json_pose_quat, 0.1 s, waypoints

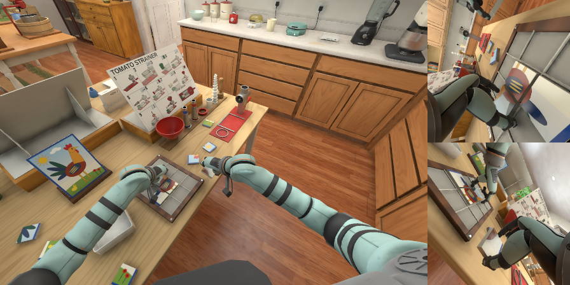R 490 -103 77, 35 0 -94, 67 70 25, 32, tips 13 8 104, 12 67 105, 5 37 53. L 527 103 24, 25 23 -94, -70 72 -1, 41, tips 13 -3 104, 13 -76 105, 5 -36 62. Base. Camera 103 -19 645, 67 -17 -72, -23 -97 1
{"right": {"position": [0.490, -0.103, 0.077], "rotation": [0.163, 0.382, 0.907, 0.066], "gripper": 0.032, "thumb": [0.013, 0.008, 0.104], "index": [0.012, 0.067, 0.105], "middle": [0.005, 0.037, 0.053]}, "left": {"position": [0.527, 0.103, 0.024], "rotation": [0.164, -0.371, 0.912, 0.061], "gripper": 0.041, "thumb": [0.013, -0.003, 0.104], "index": [0.013, -0.076, 0.105], "middle": [0.005, -0.036, 0.062]}, "base": [0.000, 0.000, 0.000]}

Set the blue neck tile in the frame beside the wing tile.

{"right": {"position": [0.490, -0.102, 0.077], "rotation": [0.163, 0.386, 0.906, 0.065], "gripper": 0.018, "thumb": [0.013, 0.020, 0.103], "index": [0.014, 0.056, 0.104]}, "left": {"position": [0.526, 0.106, 0.032], "rotation": [0.161, -0.370, 0.913, 0.063], "gripper": 0.042, "thumb": [0.013, -0.001, 0.104], "index": [0.013, -0.078, 0.105]}, "base": [0.000, 0.000, -0.001]}
